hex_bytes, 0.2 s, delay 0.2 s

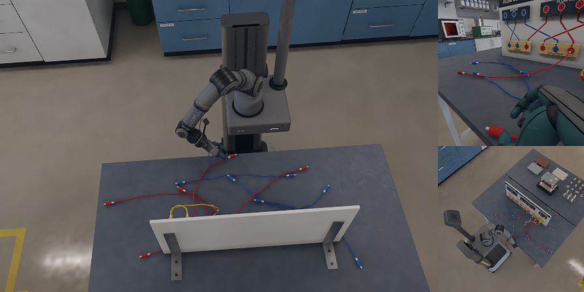R -23 1529 953, 67 69 28, 39 -1 -92, 13, tips 14 21 90, 14 57 91, 5 36 63. Base. Camera 1574, -3 84 54, 100 3 0

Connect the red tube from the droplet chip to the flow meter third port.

8057FD7FC8098007EED74800800800800800800800800800800800800
